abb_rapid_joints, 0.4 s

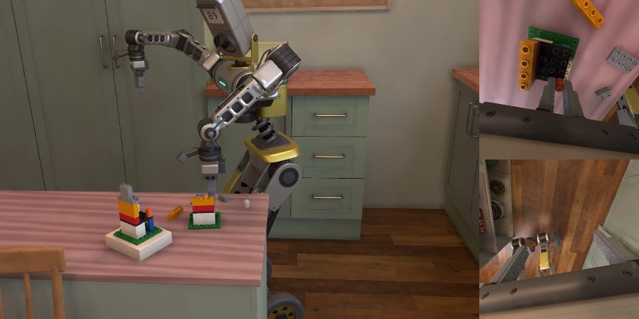R joints 137 63 -118 107 -67 98 -140, 389 -309 254, 0 0 -100, 0 -100 0, 110. L joints 0 123 -32 115 113 -50 -10, 295 468 76, 0 0 -100, -28 -96 0, 14. Torso joints 336. Base. Camera 634 1824 725, -28 -89 -36, -95 31 -3
T_ROB_R: MoveAbsJ [137.0,62.9,-118.4,106.8,-66.7,98.1,-139.6], vmax, fine, tool0;
T_ROB_R: g_MoveTo 110.0;
T_ROB_L: MoveAbsJ [-0.3,123.2,-32.3,115.2,113.3,-49.9,-9.7], vmax, fine, tool0;
T_ROB_L: g_MoveTo 14.2;
Set_torso [335.8];
Set_base [0.0,0.0,0.0];

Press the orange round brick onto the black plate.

T_ROB_L: MoveAbsJ [-0.8,122.9,-31.9,114.9,113.2,-50.0,-9.6], vmax, fine, tool0;
T_ROB_L: g_MoveTo 0.5;
